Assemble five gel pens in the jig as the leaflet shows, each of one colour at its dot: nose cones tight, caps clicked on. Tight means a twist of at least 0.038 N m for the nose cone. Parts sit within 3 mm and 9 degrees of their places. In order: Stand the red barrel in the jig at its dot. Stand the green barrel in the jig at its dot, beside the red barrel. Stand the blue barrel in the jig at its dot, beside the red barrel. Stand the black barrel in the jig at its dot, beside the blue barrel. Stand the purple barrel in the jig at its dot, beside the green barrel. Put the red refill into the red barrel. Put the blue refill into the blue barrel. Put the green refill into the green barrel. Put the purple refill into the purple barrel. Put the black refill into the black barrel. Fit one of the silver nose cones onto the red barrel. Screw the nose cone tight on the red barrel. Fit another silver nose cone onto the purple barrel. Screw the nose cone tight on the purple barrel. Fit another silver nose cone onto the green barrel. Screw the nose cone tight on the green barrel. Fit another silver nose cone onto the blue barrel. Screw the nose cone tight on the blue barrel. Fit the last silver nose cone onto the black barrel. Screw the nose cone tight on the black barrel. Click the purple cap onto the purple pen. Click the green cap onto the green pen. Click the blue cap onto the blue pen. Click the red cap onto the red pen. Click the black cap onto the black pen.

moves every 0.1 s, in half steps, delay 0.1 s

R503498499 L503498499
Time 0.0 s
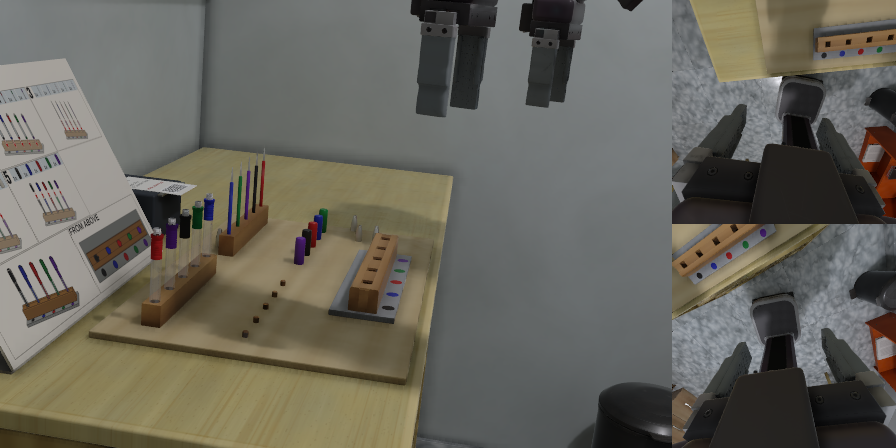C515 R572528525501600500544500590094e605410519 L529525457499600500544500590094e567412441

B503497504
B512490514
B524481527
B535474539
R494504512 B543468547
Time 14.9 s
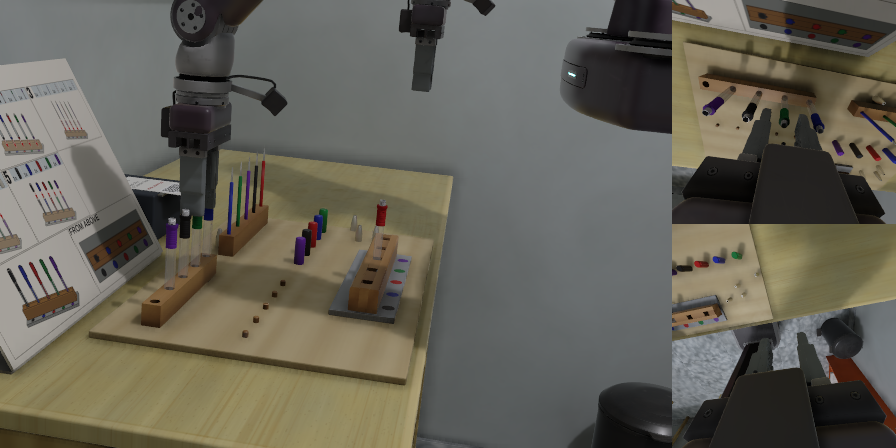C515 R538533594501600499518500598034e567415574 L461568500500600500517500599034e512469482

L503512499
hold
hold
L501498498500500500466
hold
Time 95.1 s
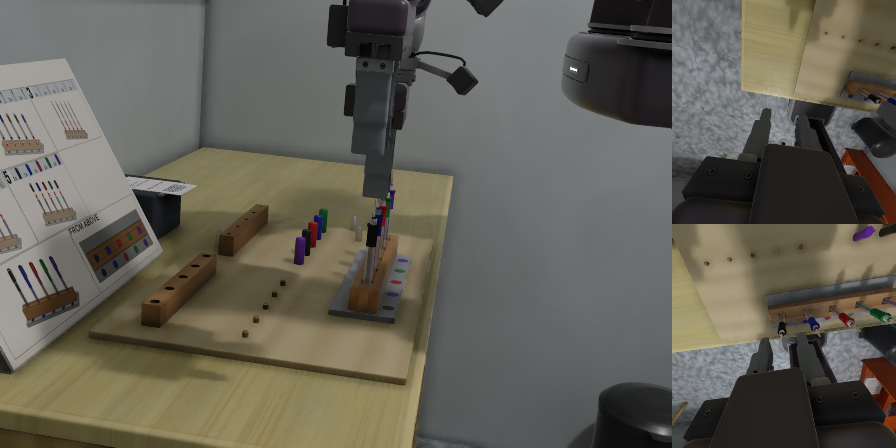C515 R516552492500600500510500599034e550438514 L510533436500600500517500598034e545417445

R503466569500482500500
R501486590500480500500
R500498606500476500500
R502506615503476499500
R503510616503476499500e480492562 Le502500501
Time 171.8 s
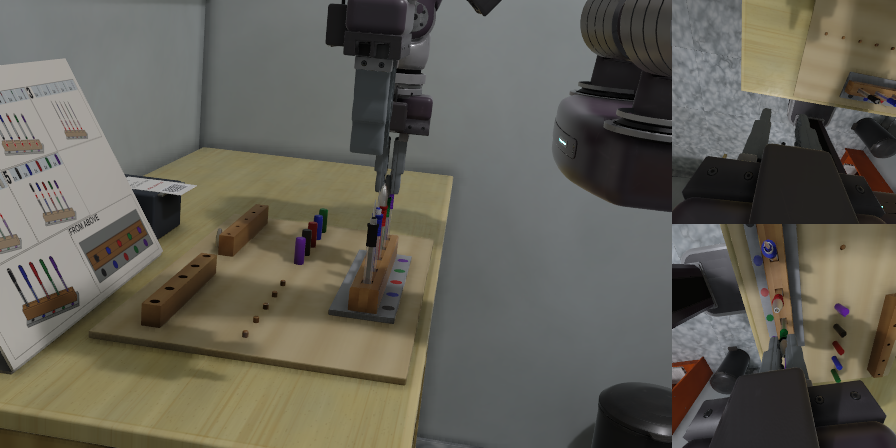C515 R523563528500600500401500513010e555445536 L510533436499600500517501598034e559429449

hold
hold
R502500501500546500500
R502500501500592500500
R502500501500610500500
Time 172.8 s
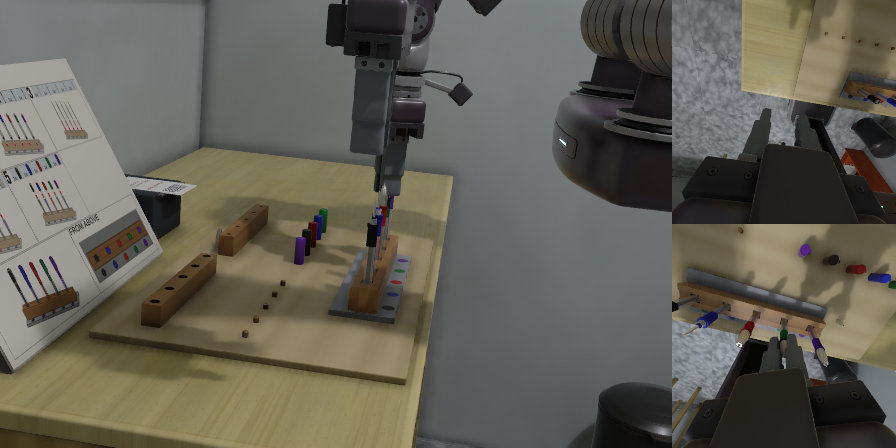C515 R523563528500600500491500600010e555445536 L510533436499600500517501598034e559429449

R502500501500612500500
R502500501498614499500
R502500501497612501500
R504500502499612502500
R504500502500612500500
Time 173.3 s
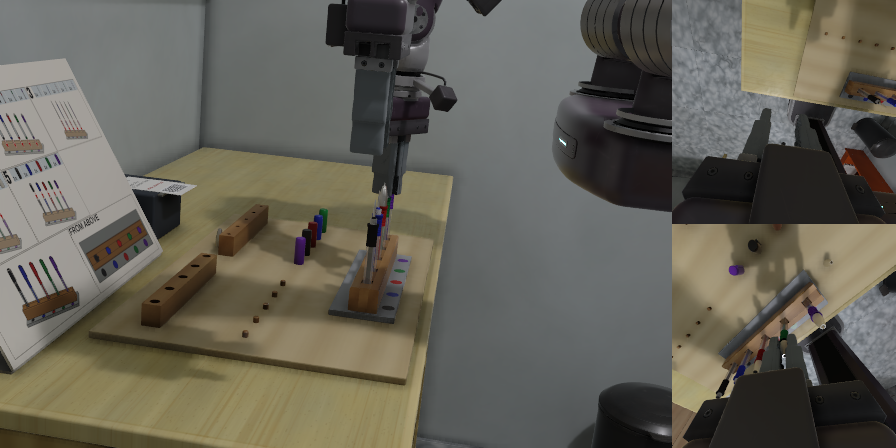C515 R523564528500600500580500559010e555445536 L510533436499600500517501598034e559429449

R502500501498614499500
R502500501498614499500
R502500501499612502500
R502500501499612502500
R502500501500612500500
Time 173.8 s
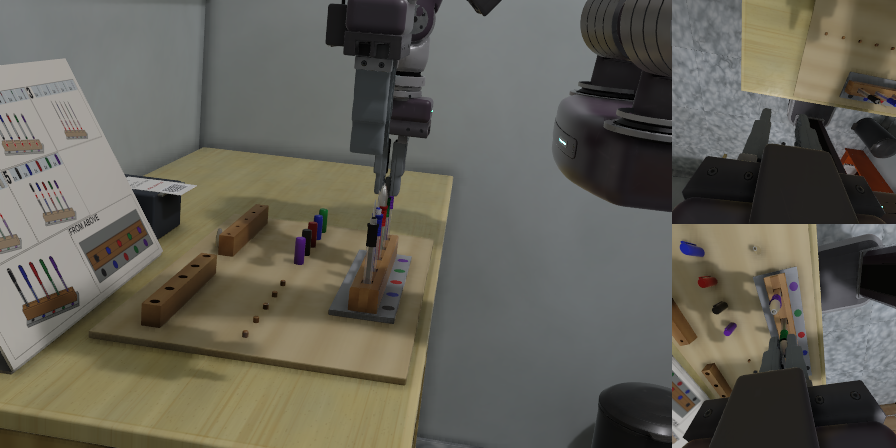C515 R523564528500600500592500462010e555445536 L510533436499600500517501598034e559429449

R502500501500612500500
R503500499500604500500
R503500499499568502500
R502500501
R504500502500504500500
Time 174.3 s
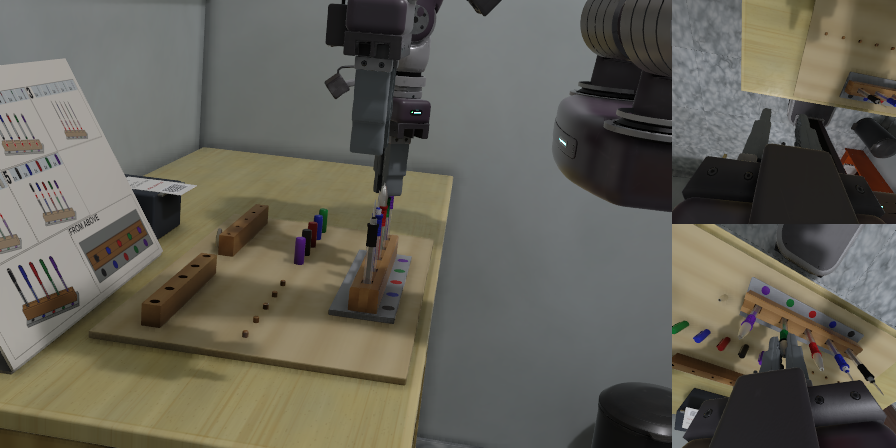C515 R523564528500600500545500411010e555445536 L510533436499600500517501598034e559429449

hold
R502500501
R502500501500492500510
R502500501500454500509
R502500501500412500500
R502498501500390500500
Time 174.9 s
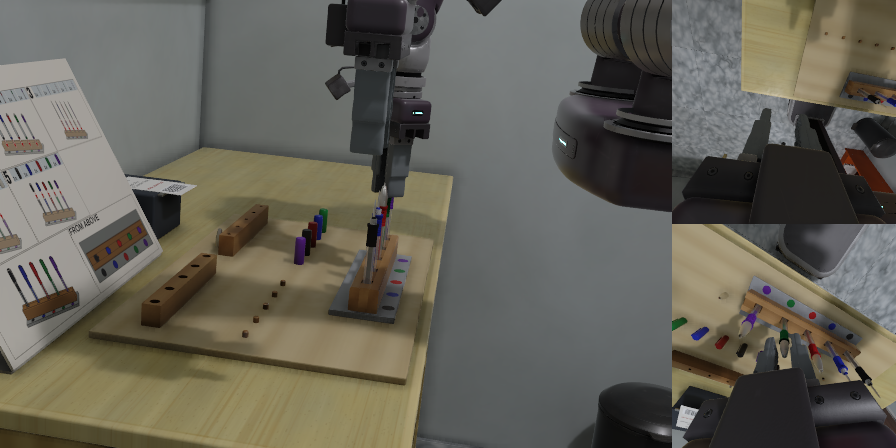C515 R523564528500600500563500423020e555445536 L510533436499600500517501598034e559429449

R502498501500386500500
R502498501500386500500
R502498501500386500500
R502498501500386500500
R502498501500386500500
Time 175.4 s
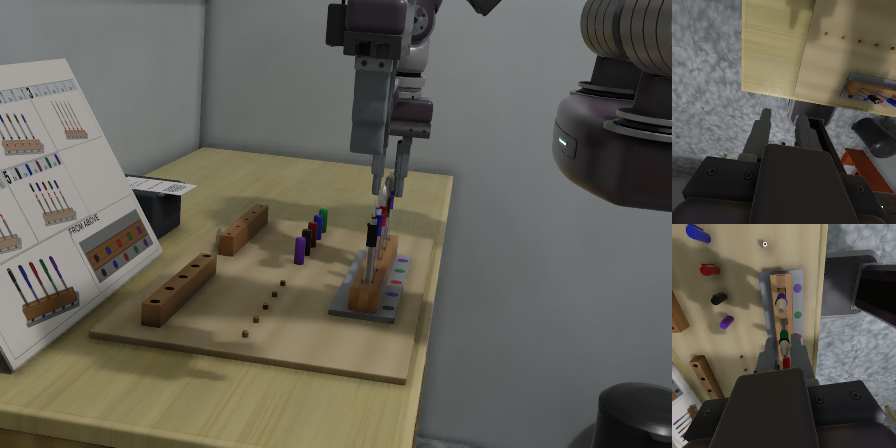C515 R523564528501600500599499515019e555445536 L510533436499600500517501598034e559429449

R504498502500386500500
R504498502500386500500
R502498501500386500500
R502500501500386500500
R502500501500386500500
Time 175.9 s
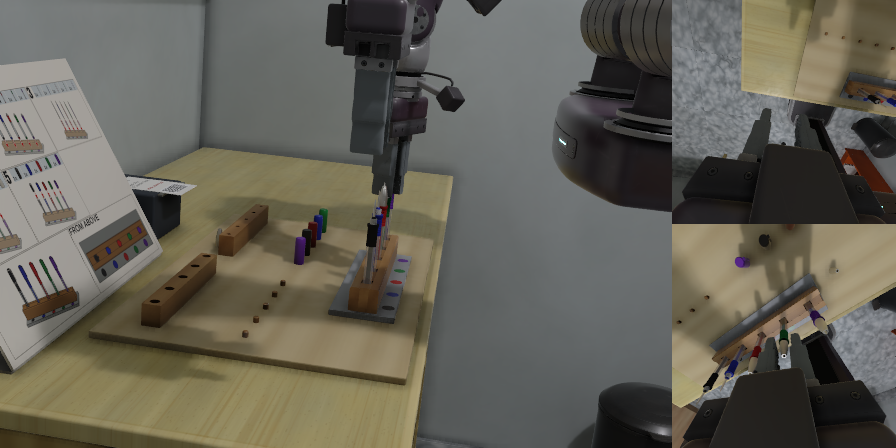C515 R523564528500600500537500593019e555445536 L510533436499600500517501598034e559429449

R502498501500386500500
R502498501500386500500
R502498501500386500500
R504498502500386500500
R502498501499386502500
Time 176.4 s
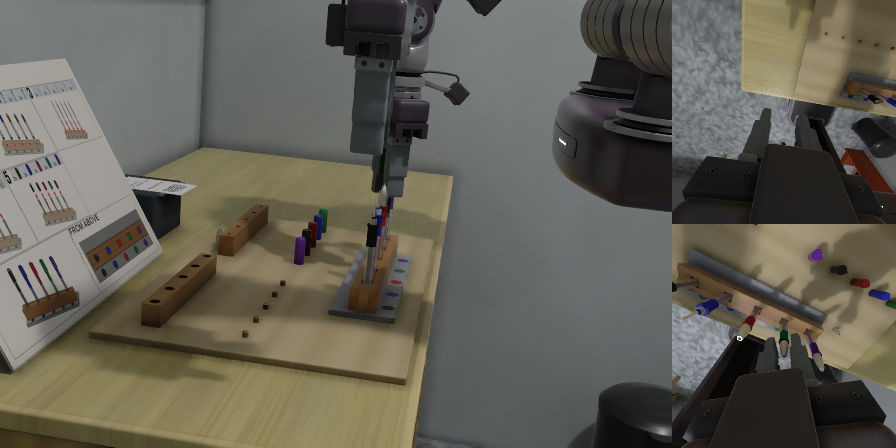C515 R523564528501600500438501579019e555445536 L510533436499600500517501598034e559429449

R502498501501386503500
R504500502502386501500
R504500500502386501500
R502498501500386500500
R502498501500386500500
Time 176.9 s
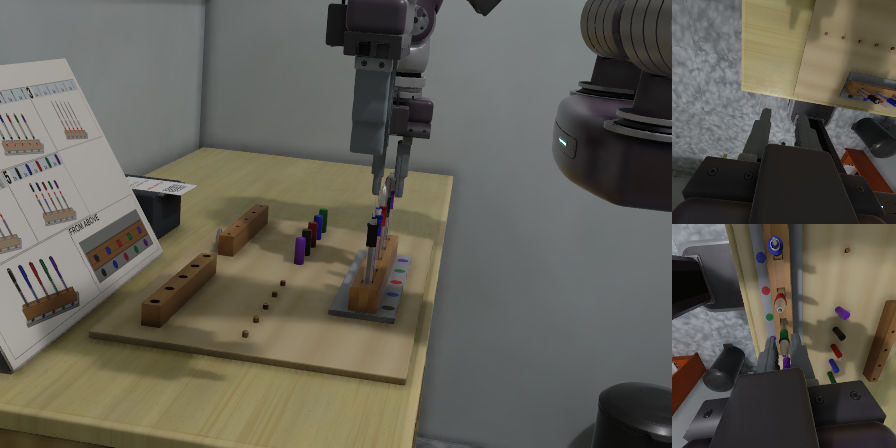C515 R523564528500600500401500486019e555445536 L510533436499600500517501598034e559429449

R502498501500386500500
R502498501500386500500
R502498501499388502500
R502498501499386502500
R502498501502394501500
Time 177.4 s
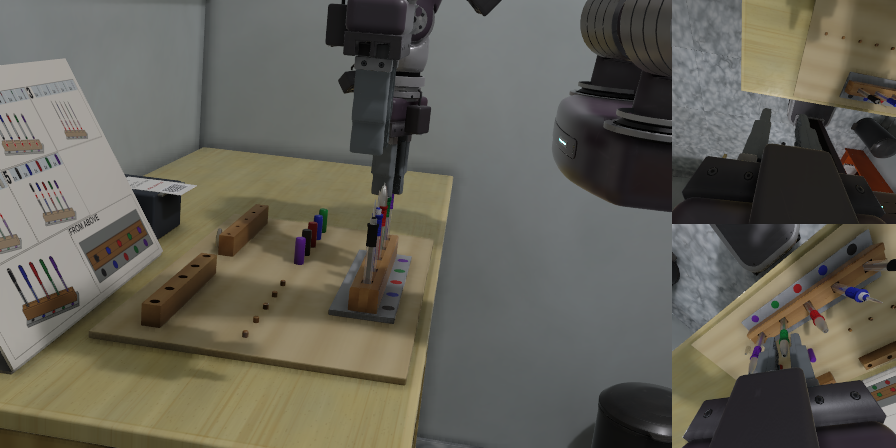C515 R523564528500600500462500407019e555445536 L510533436499600500517501598034e559429449

R502500501502432501500
R502500501500474500500
hold
hold
hold
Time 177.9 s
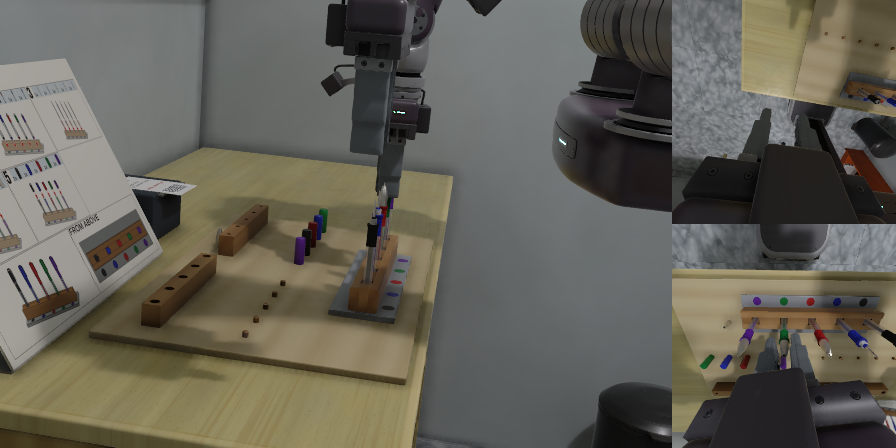C515 R523564528501600500503500400019e555445536 L510533436499600500517501598034e559429449

hold
R504498500
hold
R504498502
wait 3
R502498501499546502481
R502498501499594502500
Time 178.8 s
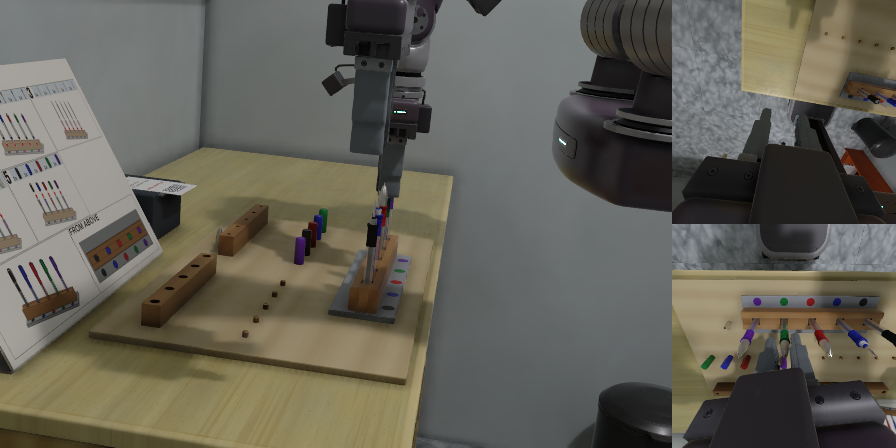C515 R523564528500600500499500400019e555445536 L510533436499600500517501598034e559429449

R504500502500614500500
R504500502498614499500
R502500501498614499500
R502500501500614500500
R502498501500614500500
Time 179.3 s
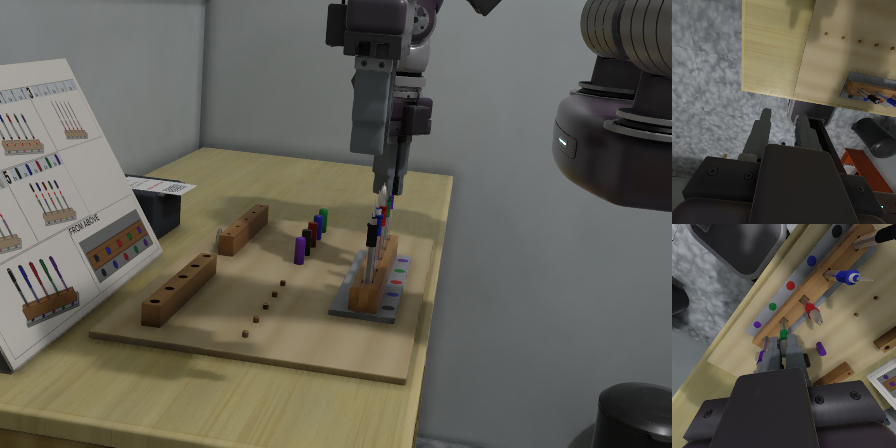C515 R523564528500600500414500449010e555445536 L510533436499600500517501598034e559429449

R503498499500614500500
R502500501500614500500
R502500501498614499500
R502498501498612499500
R502500501500614500500
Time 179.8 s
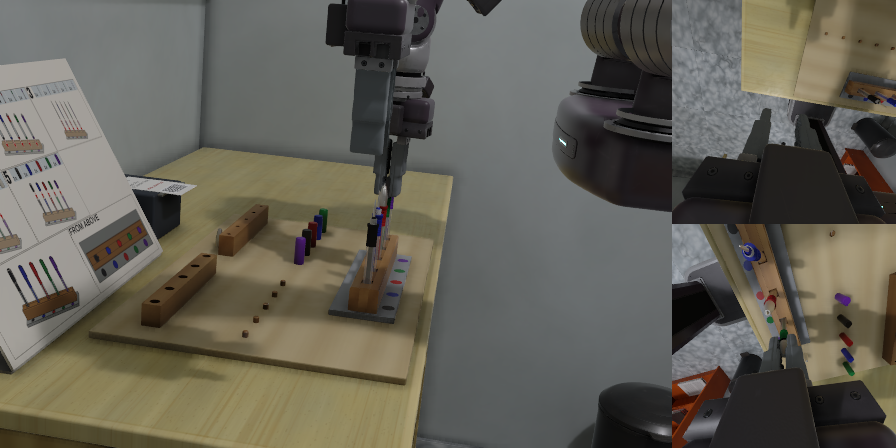C515 R523564528501600500412500548010e555445536 L510533436499600500517501598034e559429449

R502500501500614500500
R502498501499614502500
R502498501499614502500
R502498501500614500500
R502500501498614499500
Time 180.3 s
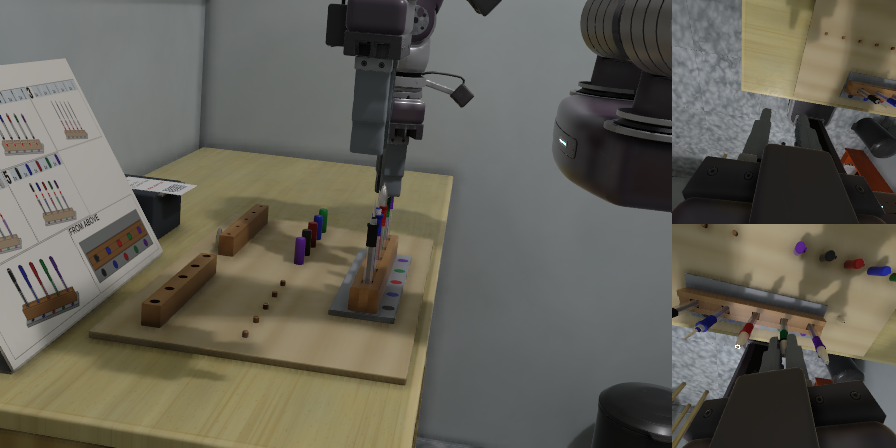C515 R523564528500600500497500600010e555445536 L510533436499600500517501598034e559429449

R502500501500616500500
R504498502500614500500
R504498502499614502500
R502500501499614502500
R502500501500614500500
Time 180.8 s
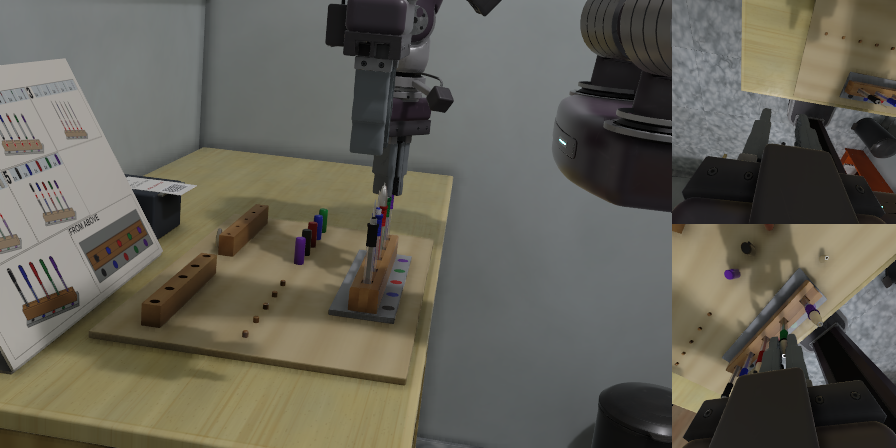C515 R523564528500600500585500553010e555445536 L510533436500600500517501598034e559429449

R502498501500614500500
R502498501500616500500
R502498501499616502500
R502498501499614502500
R504500502500614500500
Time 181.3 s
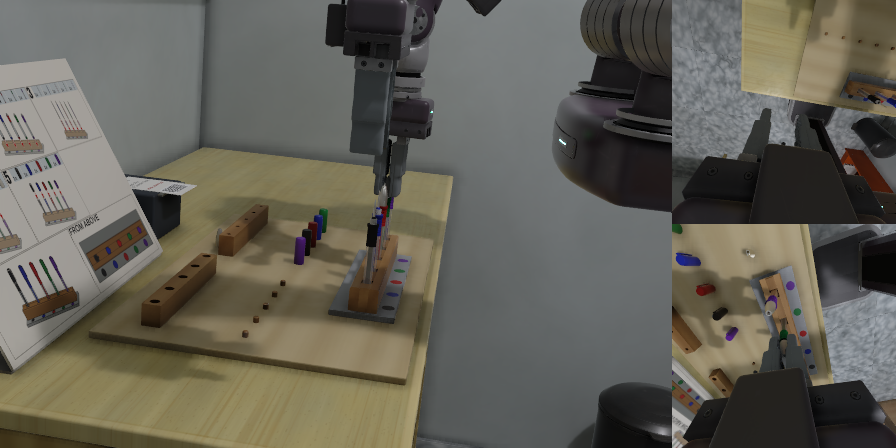C515 R523564528500600500588500453010e555445536 L510533436500600500517501598034e559429449

R502500501500606500500
R502498501500568500500
R502498501500526500500
hold
hold
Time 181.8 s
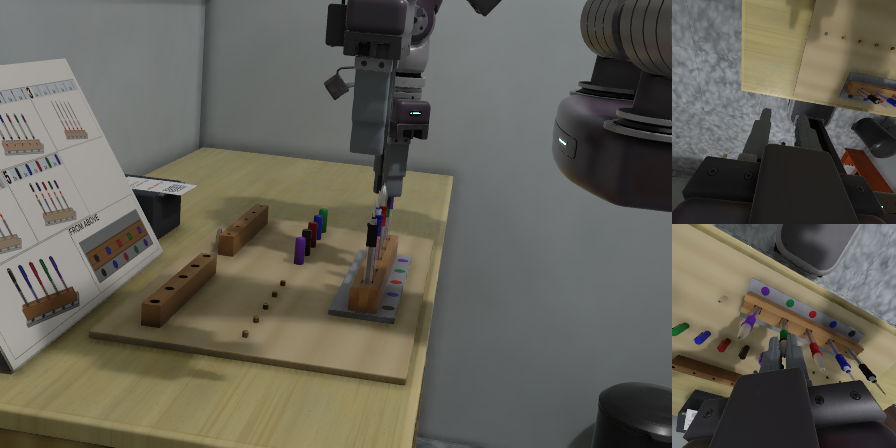C515 R523564528501600500544500410010e555445536 L510533436500600500517501598034e559429449

R504498502499454502510
R504498502499406502509
R502500501502388501500
R502500501502386501500
R503498499500386500500
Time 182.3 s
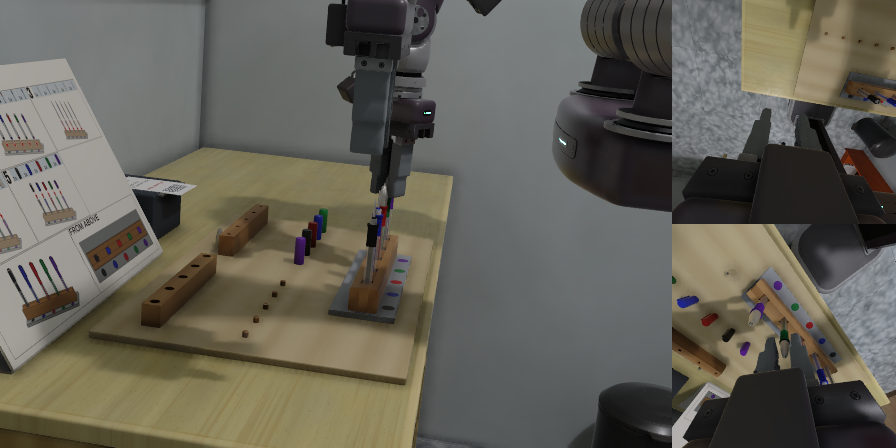C515 R523564528500600500589500455019e555445536 L510533436499600500517501598034e559429449

R502498501500386500500
R502498501500386500500
R504498502500386500500
R504498502500386500500
R502500501500388500500
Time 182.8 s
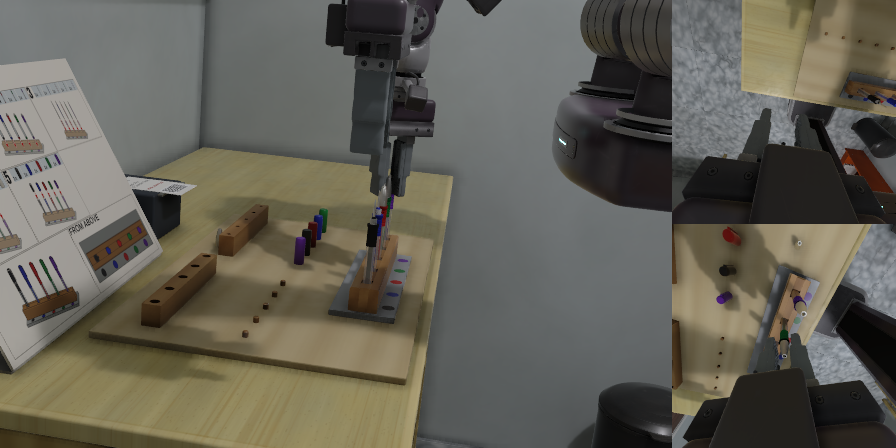C515 R523564528500600500584500554019e555445536 L510533436499600500517501598034e559429449

R502500501500386500500
R502498501502386501500
R502498501502386501500
R502498501500386500500
R504498502500386500500
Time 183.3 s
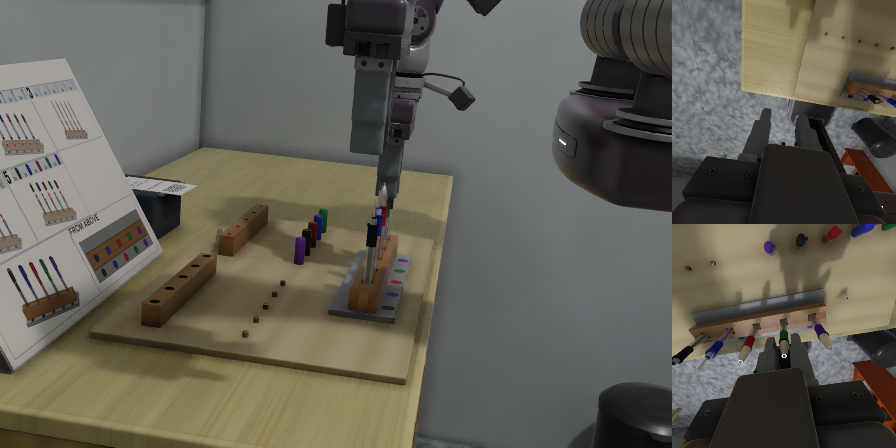C515 R523564528500600500496500600019e555445536 L510533436499600500517501598034e559429449

R504498502500386500500
R502500501502386501500
R502500501502386501500
R502498501500386500500
R502498501500386500500
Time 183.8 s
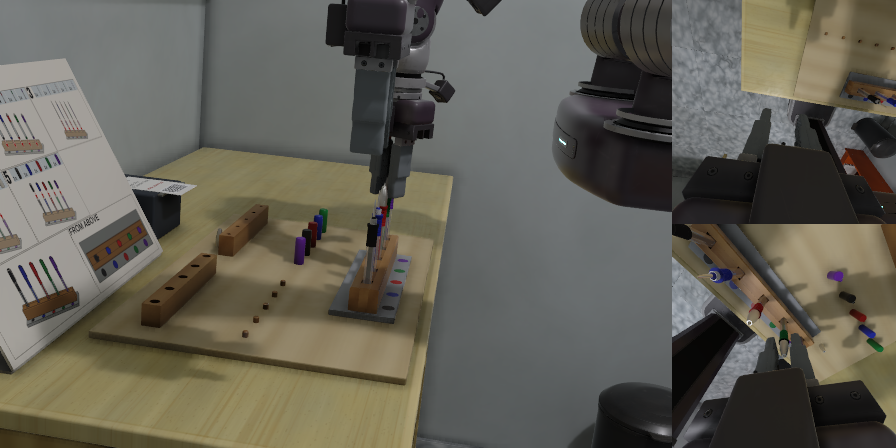C515 R523564528500600500411500546019e555445536 L510533436499600500517501598034e559429449

R502498501500386500500
R504498502500386500500
R502498501499388502500
R502498501499386502500
R502498501502386501500
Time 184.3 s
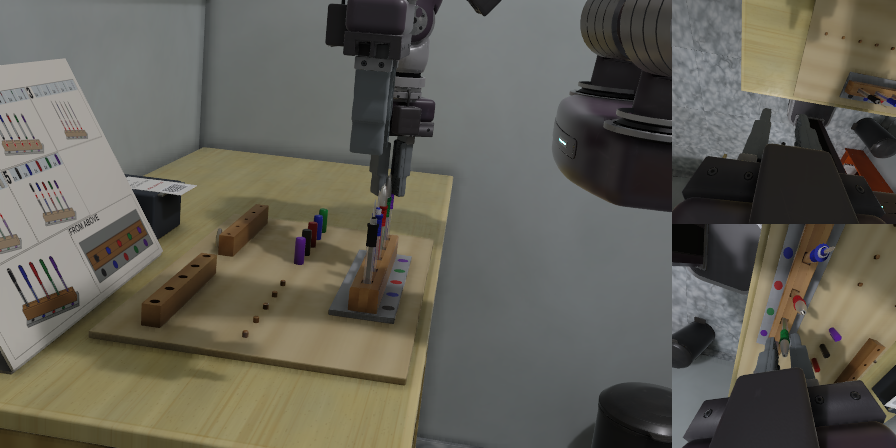C515 R523564528500600500415500447019e555445537 L510533436499600500517501598034e559429449

R502498501502386501500
R503500499500386500500
R504498502500392500500
R504498502499432502500
hold
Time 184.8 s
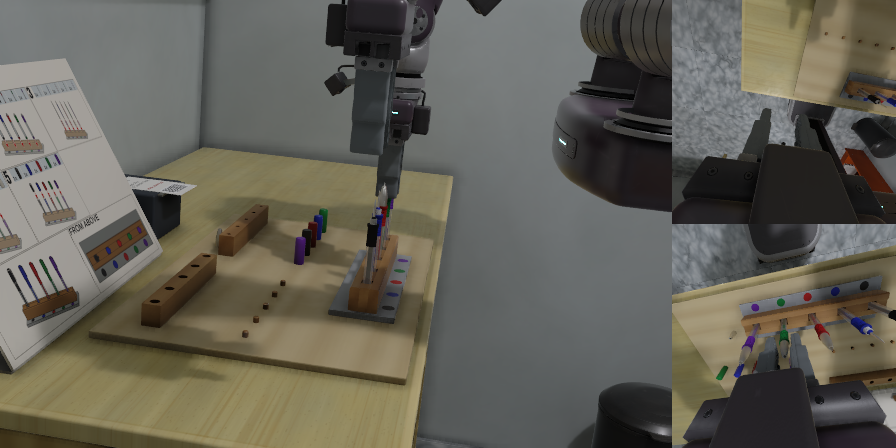C515 R523564528501600500498500400019e555445536 L510533436500600500517501598034e559429449

hold
hold
R502498501500546500481
R502498501500592500500
R502500501500614500500
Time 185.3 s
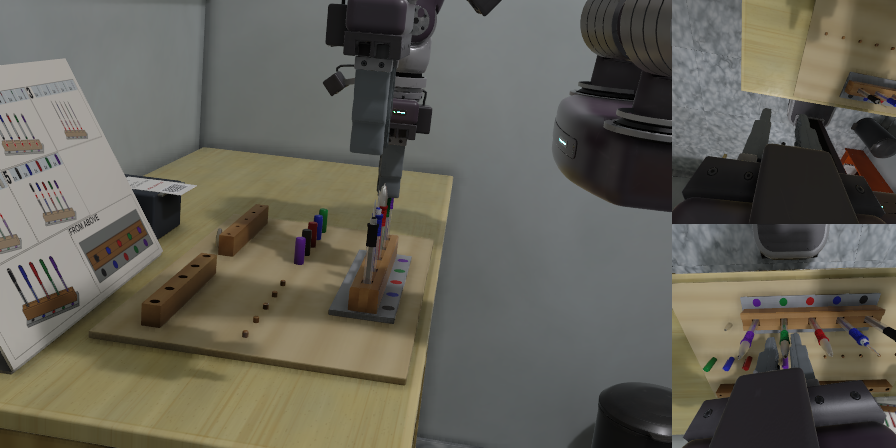C515 R523564528500600500481500402010e555445536 L510533436499600500517501598034e559429449

R502500501500614500500
R502500501500614500500
R502500501500614500500
R502500501498614499500
R502500501498614499500
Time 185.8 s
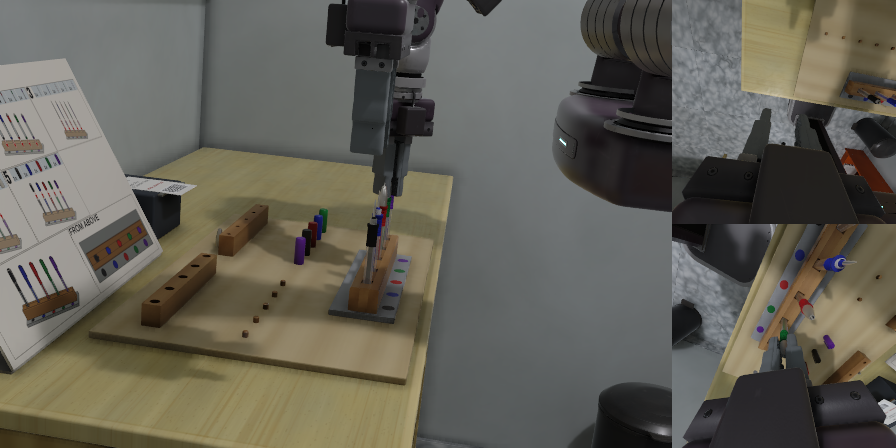C515 R523564528500600500405500468010e555445536 L510533436499600500517501598034e559429449

R502500501500614500500
R502500501500614500500
R504500502500614500500
R504500502500614500500
R502500501500614500500
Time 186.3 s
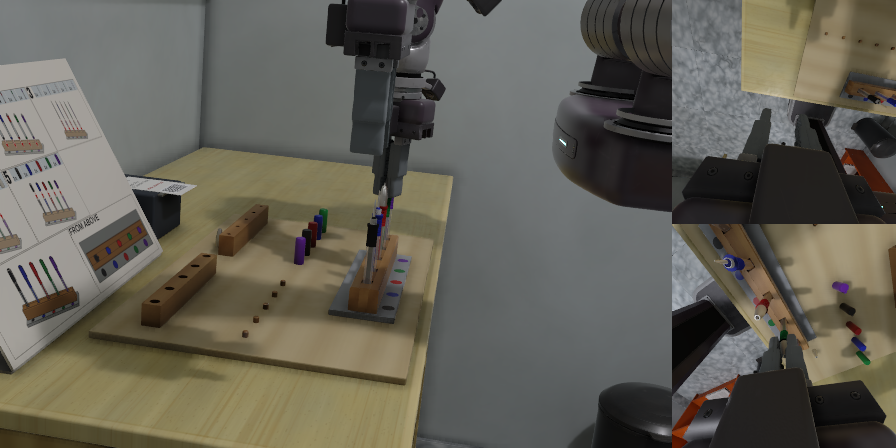C515 R523564528500600500424500565010e555445536 L510533436499600500517501598034e559429449

R502500501500614500500
R502500501500612500500
R504500502499614502500
R504500502499614502500
R502500501498614499500
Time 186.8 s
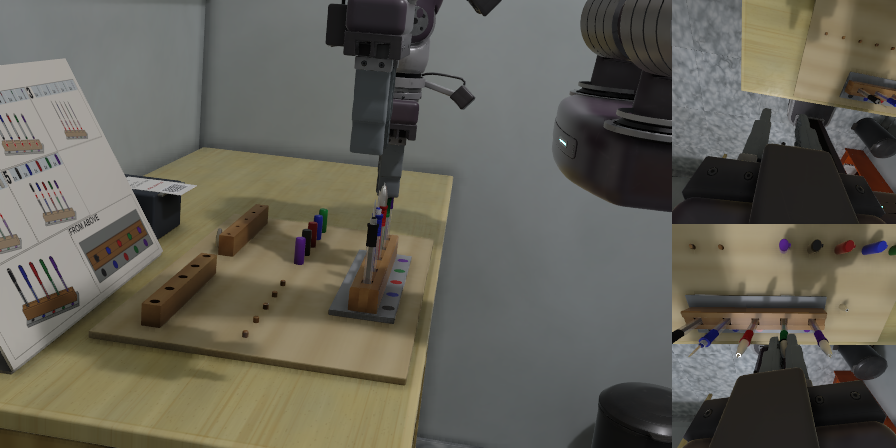C515 R523564528500600500519500598010e555445536 L510533436499600500517501598034e559429449

R502500501498614499500
R502500501500614500500
R502500501500614500500
R502500501500614500500
R502500501499616502500
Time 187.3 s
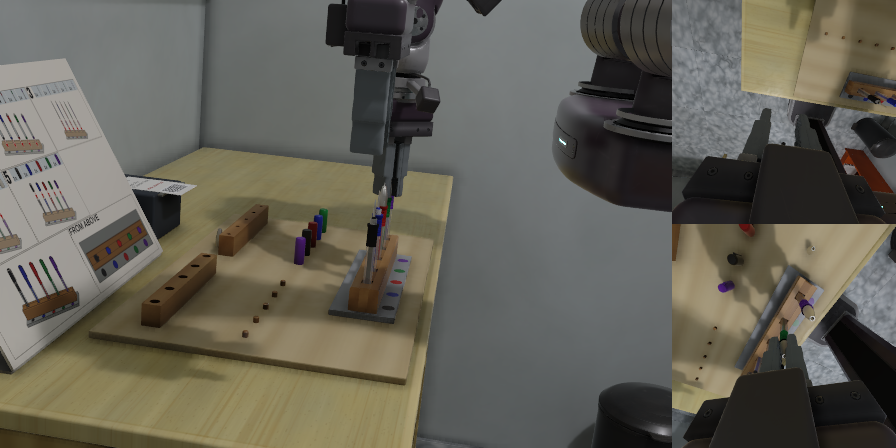C515 R523564528501600500594499534010e555445536 L510533436499600500517501598034e559429449

R502500501499614502500
R504500502500614500500
R502498501500614500500
R502498501500614500500
R502500501500606500500
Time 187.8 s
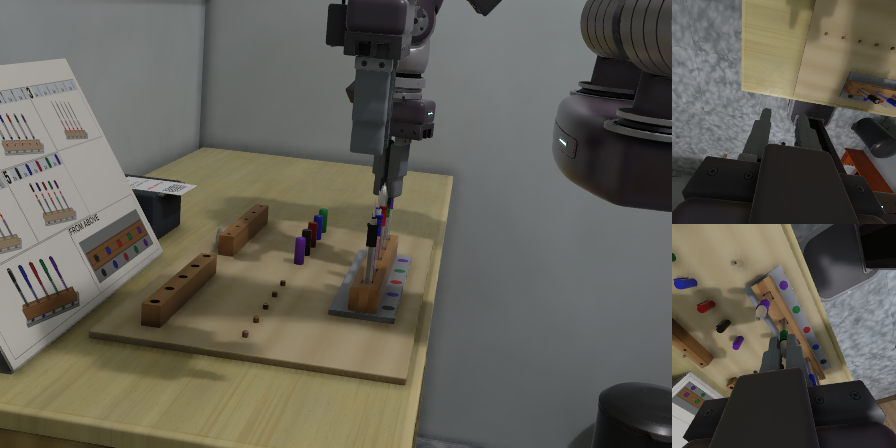C515 R523564528500600500576500436010e555445536 L510533436499600500517501598034e559429449

R502500501500568500500
R502498501500526500500
hold
hold
R502500501499456502510
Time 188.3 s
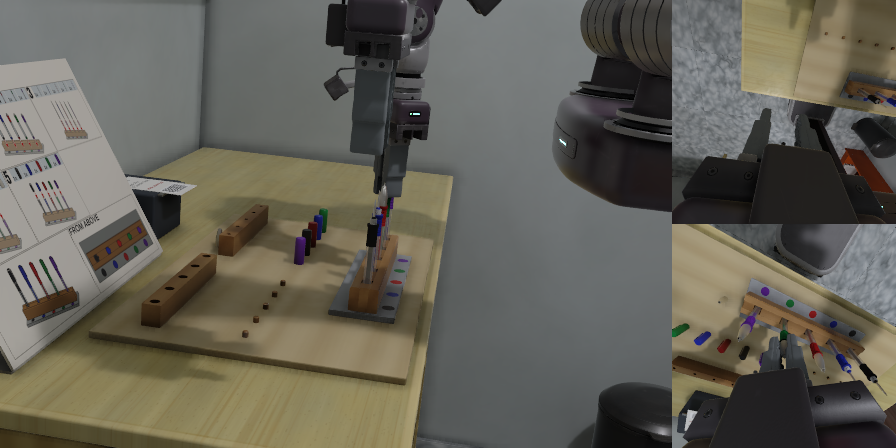C515 R523564528501600500544500410010e555445536 L510533436499600500517501598034e559429449

R504500502499414502509
R504498502500394500500
R502498501502394501500
R502498501500394500500
R503498499500396500500
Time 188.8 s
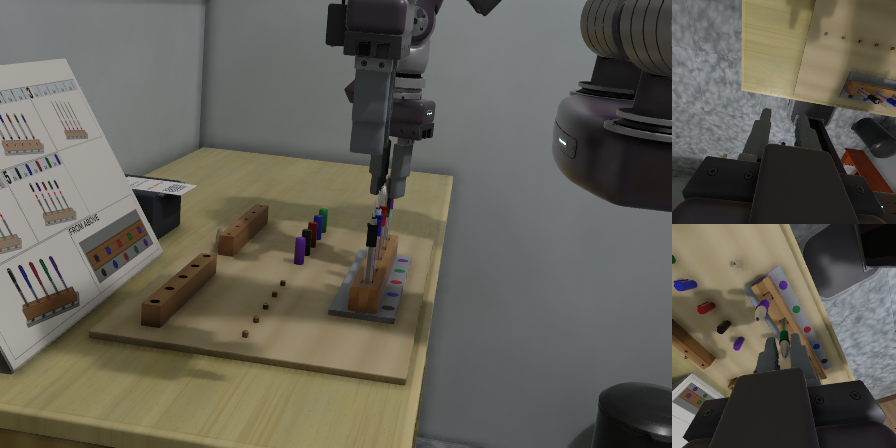C515 R523564528500600500595500469019e555445536 L510533436499600500517501598034e559429449

R502498501500394500500
R502498501500394500500
R502498501500394500500
R502500501500394500500
R504500502500396500500
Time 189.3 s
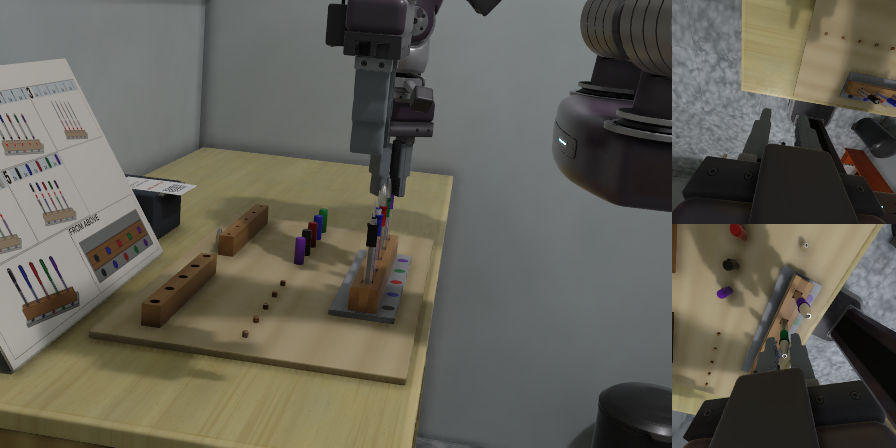C515 R523564528500600500579500561019e555445536 L510533436499600500517501598034e559429449

R504498502500396500500
R502498501500394500500
R502498501500394500500
R502498501500394500500
R502498501499394502500
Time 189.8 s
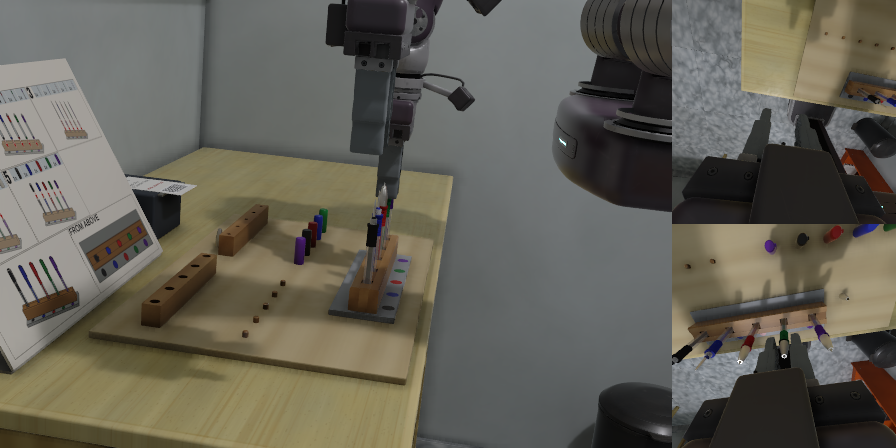C515 R523564528501600500496500600019e555445536 L510533436499600500517501598034e559429449

R502500501501394503500
R504500502502392501500
R504498502502392501500
R502498501500394500500
R502498501500394500500
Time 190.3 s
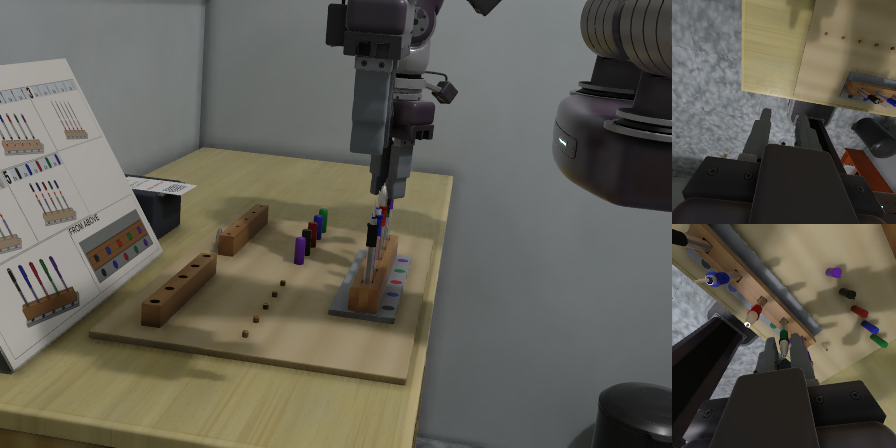C515 R523564528500600500415500552019e555445536 L510533436499600500517501598034e559429449

R502498501500394500500
R502498501502396501500
R502498501502396501500
R503498499500394500500
R504498502500400500500
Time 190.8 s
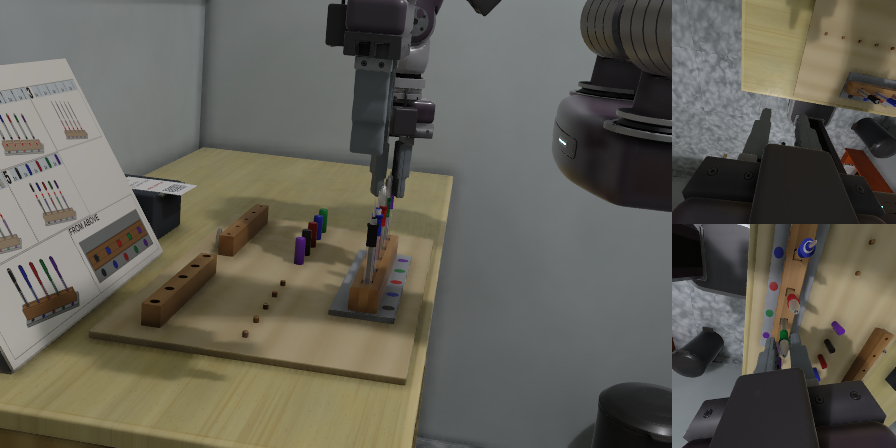C515 R523564528500600500408501460019e555445536 L510533436499600500517501598034e559429449

R504500502500436500500
hold
hold
R502498501499500502500
hold
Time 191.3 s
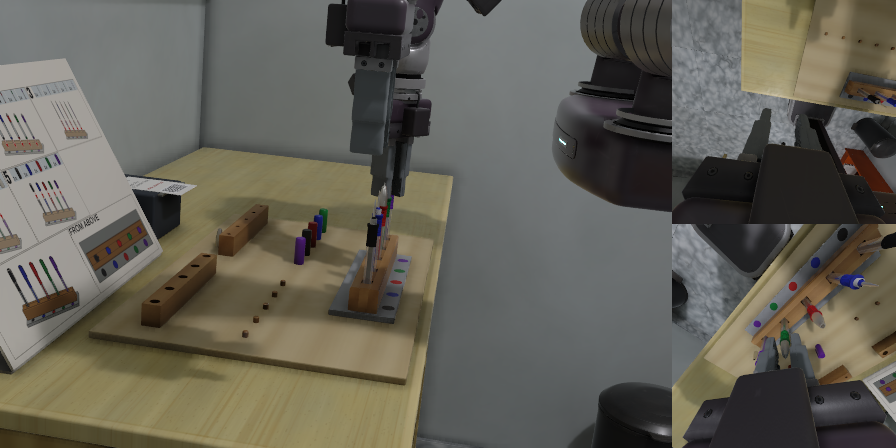C515 R523564528501600500430501429019e555445536 L510533436499600500517501598034e559429449

R502498501
R502498501500508500481
R502498501500542500500
R502498501500580500500
R502498501500598500500
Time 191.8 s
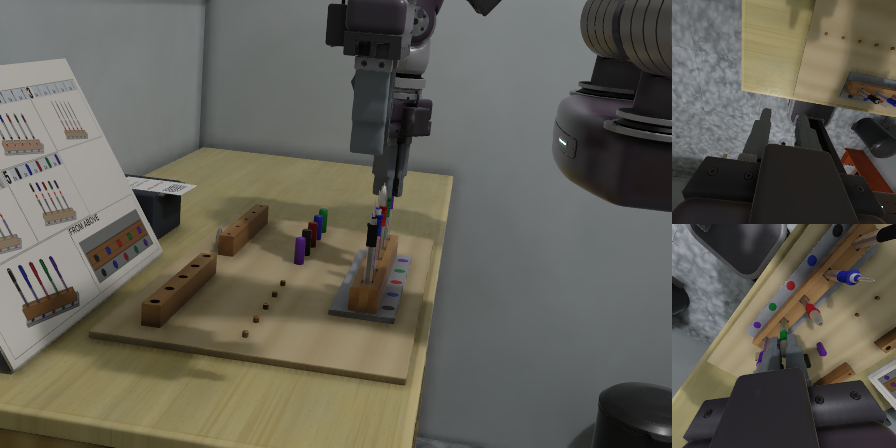C515 R523564528500600500417500444010e555445536 L510533436499600500517501598034e559429449

R502498501500602500500
R502498501500602500500
R502498501500604500500
R502498501500602500500
R504498502499602502500
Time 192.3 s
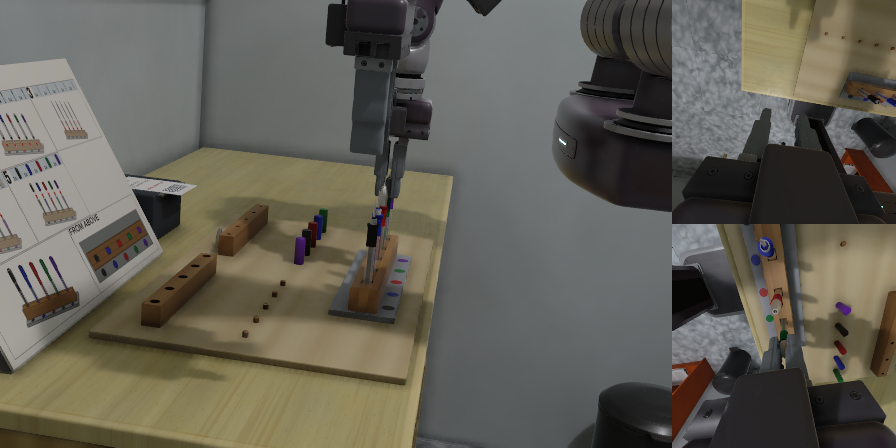C515 R523564528501600500406500534010e555445536 L510533436499600500517501598034e559429449

R504498502499602502500
R502500501498602499500
R502500501498602499500
R502498501500602500500
R502498501500602500500
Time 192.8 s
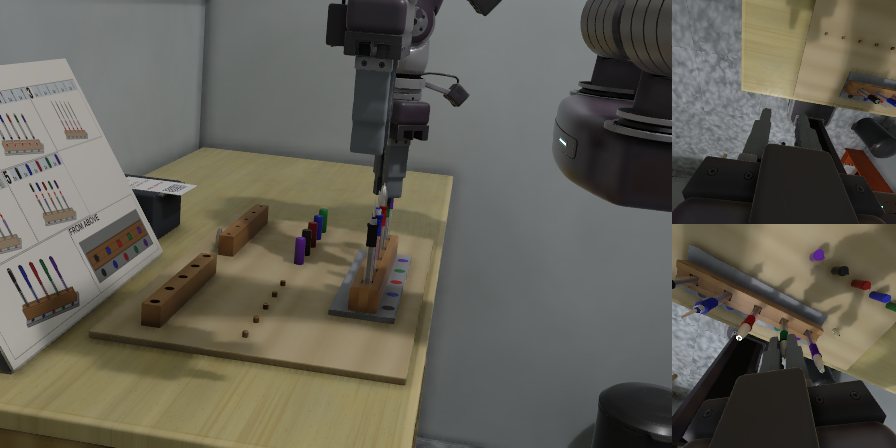C515 R523564528500600500471500596010e555445536 L510533436499600500517501598034e559429449

R502498501500602500500
R502498501500604500500
R502498501499602502500
R504498502499602502500
R504498502500598500500
